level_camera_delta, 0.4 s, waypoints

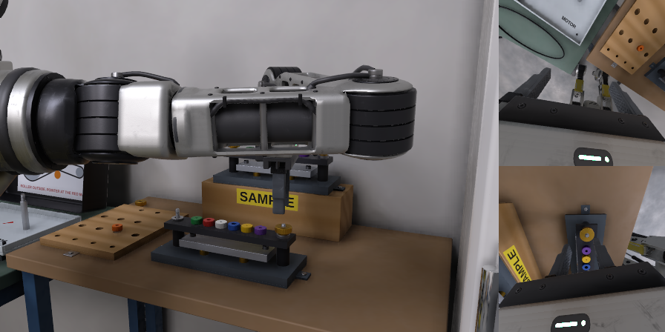R 56 234 780, 0 100 0, -21 0 -98, 42. L -519 103 888, 0 100 0, 100 0 -9, 110. Base. Camera 347, 0 21 98, 100 0 0

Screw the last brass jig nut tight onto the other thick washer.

R498497509501402499500 B500500500
